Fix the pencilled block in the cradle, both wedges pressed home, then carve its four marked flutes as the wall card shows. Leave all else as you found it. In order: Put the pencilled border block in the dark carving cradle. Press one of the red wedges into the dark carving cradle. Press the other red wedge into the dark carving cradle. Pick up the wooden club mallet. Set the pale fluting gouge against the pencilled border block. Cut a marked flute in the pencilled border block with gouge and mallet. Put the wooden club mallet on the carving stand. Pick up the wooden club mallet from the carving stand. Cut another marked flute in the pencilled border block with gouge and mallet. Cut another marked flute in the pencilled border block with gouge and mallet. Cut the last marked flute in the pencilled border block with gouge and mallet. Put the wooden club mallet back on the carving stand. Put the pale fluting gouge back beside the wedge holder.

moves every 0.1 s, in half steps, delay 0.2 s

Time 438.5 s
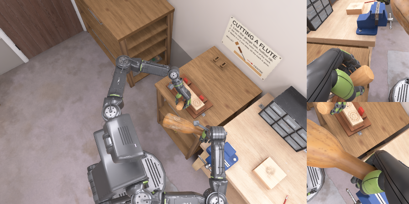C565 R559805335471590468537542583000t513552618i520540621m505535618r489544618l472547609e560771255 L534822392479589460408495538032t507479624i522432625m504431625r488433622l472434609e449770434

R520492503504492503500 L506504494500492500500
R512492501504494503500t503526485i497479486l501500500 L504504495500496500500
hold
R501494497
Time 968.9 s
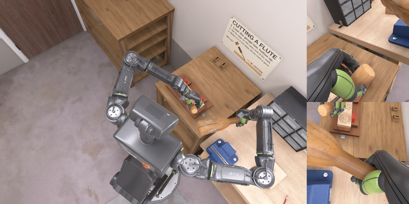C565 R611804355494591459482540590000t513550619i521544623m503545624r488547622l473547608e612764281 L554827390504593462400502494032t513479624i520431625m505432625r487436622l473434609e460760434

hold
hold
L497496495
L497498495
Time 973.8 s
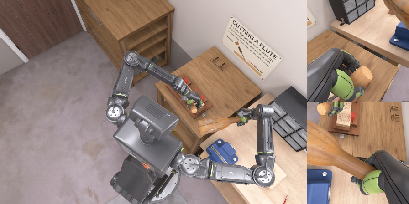C565 R612803356494590457482541589000t513551618i521543622m503545624r488547622l473547608e612763282 L554826389503591459401498488033t507480624i522432625m504432625r487433622l473434609e461759434

Lt505462487r501505498
hold
hold
L498498496
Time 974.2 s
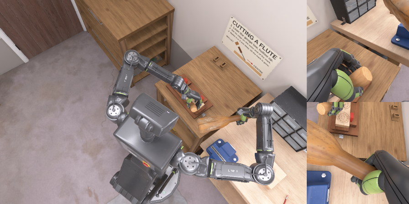C565 R612803357494590457483542589000t513551618i521543622m503545624r488547622l473547608e612763282 L554826390503591459401498488032t504479623i522433625m505431625r487431622l473434609e461759434

L498498496t508464488m500512496r501506498
hold
hold
hold
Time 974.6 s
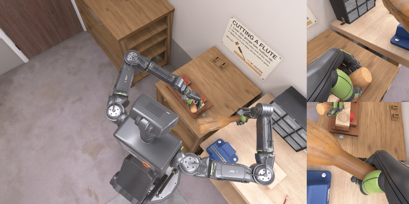C565 R612803357494590457483542589000t513551618i521543622m503545624r488547622l473547608e612763282 L554827389503591459401498488031t502479622i522433625m505431625r488430622l473434609e461759434

R502494508502498504500 L493490495
R511494521504498498500 L492480493502502499500
R526494540506498490500 L488470491502504499500
R538494559508496482500 L487462484504506498500t508464488r500506499
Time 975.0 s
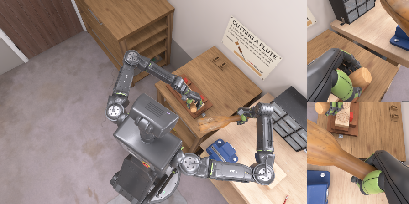C565 R613803358496591458483541590000t513551618i521543622m503545624r488547622l473547608e612763283 L554825389503591459401498488031t501478622i522434625m505431626r488429622l473434609e461758434

R550494571510494476500e501488552 L488464477505512497500
R551494574512494475500 L491472471510518497500
R554494575513494473500 L497486465512522496500
R552496576513494473500 L501502461513526495500t510465489m500512495r501508498
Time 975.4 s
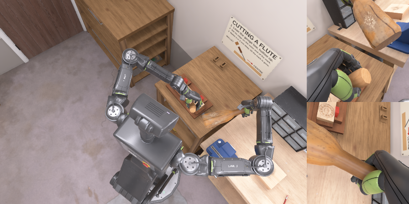C565 R623804371513592464486538592000t513551618i521543622m503545624r488547622l473547608e613762291 L552819385502592462400500495031t499478622i522434625m505431626r488429622l473434609e459755434

R554496575514494475500 L504514457515530494500e538502491
R555494577514494475500 L507518458517534493500e543502488
R556496579513494473500 L510520460517534493500
R555496582513494470500t509528484i496471479 L515522465517534493500
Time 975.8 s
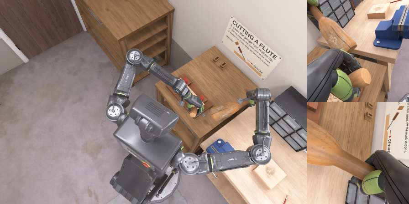C565 R636804388534590473490532594000t513551618i521543622m503545624r488547622l473547608e612762303 L553820378498596472401503516030t498478622i522435625m505431625r488429622l473434609e465754432

R549496574513494470500 L519526472517532493500t511465489i498517494
R539496563513494470500e486502542 L522528477517532493500
R517498543513494473500 L525532482517532493500
R494496526514494472500 L526536486517532493500
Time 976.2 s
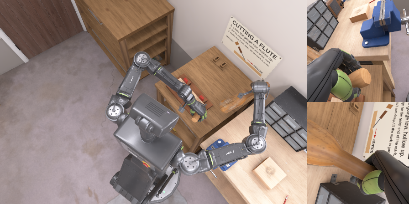C565 R649805405556581483493525597000t513551619i521543622m503545624r488547622l473547608e610763315 L557826371497599484409504541031t499478622i521434625m505431625r488429622l473434609e475756429

R472498506513494473500 L525538487515528494500
R459500495512494471500 L522540490512522493500
R455500492511494474500 L520546496509516495500t512464489
R459502495509496479500e504508491 L519550501507512496500e527540483
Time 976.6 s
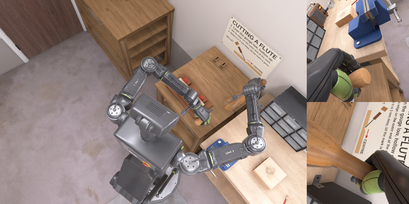C565 R648806410574567493493517598000t513551619i521543622m503545624r488547622l473547608e610764315 L564835369499600496420502560031t499478622i521434625m505431625r488429622l473434609e484763426

R469500496506496486500e505512493 L517546502505510497500e523536483
R478496498504498491500e500512496 L513538502505508497500e517532486
Re503506501 L507528501e512528489
R494494497501500502500 L504516500502502499500e510516493
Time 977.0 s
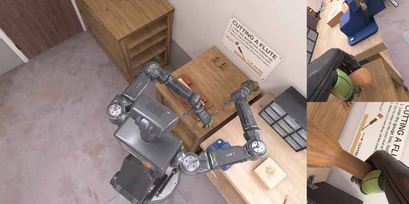C565 R641806410584554500492512599000t513551619i521543622m503545624r488547622l473547608e611767310 L568845369501600500426501567031t499479622i521434625m505431625r488429622l473434609e489771422

hold
L496498497
R496490500499500503500
L496498500
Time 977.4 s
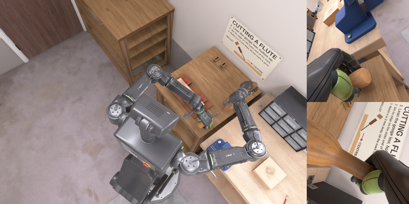C565 R641807409585553500493511599000t513551619i521543622m503545624r488547622l473547608e611769310 L570849369501600501427500569031t499479622i521434625m505431625r488429622l473434609e491774421

hold
hold
R496494500 L498496501
R496494502 L497498504
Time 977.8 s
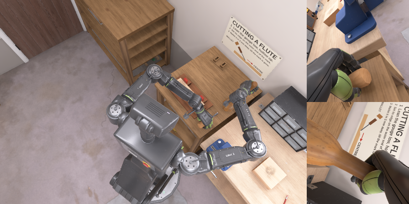C565 R641806409585553500493511599000t513551619i521543622m503545624r488547622l473547608e611768310 L570849370501600501427500569031t499479622i521434625m505431625r488429622l473434609e491774421

R496494505e498494505 L496498505
Re498492505
hold
R495496498499500503500 L496498497502502499500
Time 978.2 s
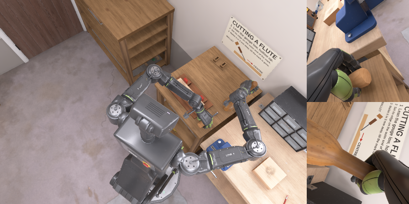C565 R641806410585553500493511599000t513551619i521543622m503545624r488547622l473547608e611768310 L570849370501600501427500569031t499479622i521434625m505431625r488429622l473434609e490775421

hold
R495498498 L496502497
R496506497500500500500t508524487i496475483m502491494 L497508499
Rt503510495i498489494m501496498 L497516499
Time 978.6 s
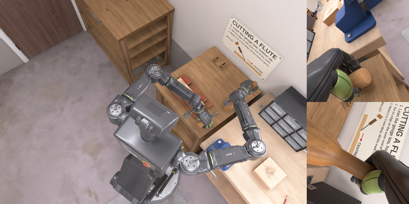C565 R641806410585552500493511599000t513551619i521543622m503545624r488547622l473547608e611767311 L570849370501600502428500569031t499479622i521434625m505431625r488429622l473434609e491774421

R495504498t500499500i500501500m500501500r500501500l500501500 L496520500
R492510498t500497501i500502500m500502500r500503500l500503500 L496516500
R489516497495498503500t500495501i500504500m500504499r500505500l500505500 L498508501i499518494r500506499
R486522494493496504500t501484504i501514501m499512500r500511500l499516501 L499502498
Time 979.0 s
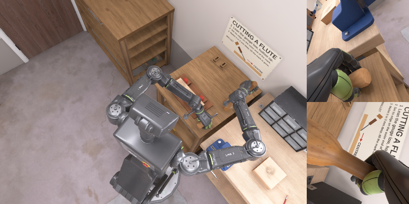C565 R641807410585552501493511599000t513551618i521545623m503547624r488548622l473548608e611768311 L569853370501600502428500569031t499479622i521434625m505431625r488429622l473434609e491777420

R484526495493496504500t501476506i501518502l499512501 L497500499t510469491i499516494m500510496
R481526494494496506500t501469507i502522504m500511502r500506500l500508500 Lt504486498i499507498m500504499r500502499
R481522494496496505500t502467508i501516506r500505500l501503500 Lt500501500i500499500m500499500r500499500l500499500
R486516494495498503500t501494502i499502502m501503501 L497498499500502500500t500502500i500497500m500497500r500497500l500497500
